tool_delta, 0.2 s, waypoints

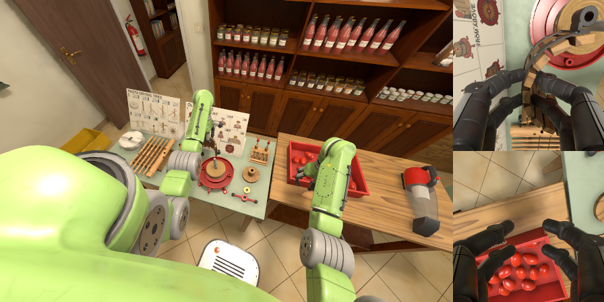R 368 654 296, 0 100 0, -85 0 53, 34, tips 18 -25 147, 18 25 147, -18 25 147, -18 -25 147. L -105 647 560, -1 100 -2, -28 -2 -96, 3, tips 18 9 145, 18 -10 146, -18 -10 146, -18 9 146. Base. Head 22 54. Camera 865, 0 81 59, 100 0 0

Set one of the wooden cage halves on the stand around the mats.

R501499499500500500501t500500500i500500500m500500500r500500500 L552511511500500501497t500468479i500544467m500545465r500456466 B500500500
